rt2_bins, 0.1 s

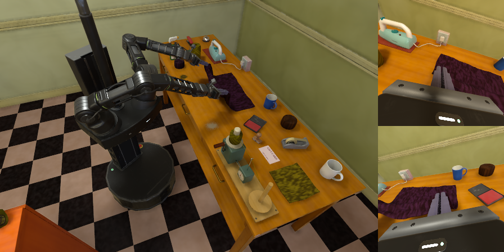R 421 540 967, 33 84 -43, 93 -36 0, 4. L 118 742 967, 37 76 -54, 90 -43 1, 5. Camera 908 -447 1823, -42 52 -74, 78 63 0

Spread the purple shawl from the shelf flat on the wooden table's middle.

0 115 108 111 118 131 128 255 115 107 110 120 132 125 255
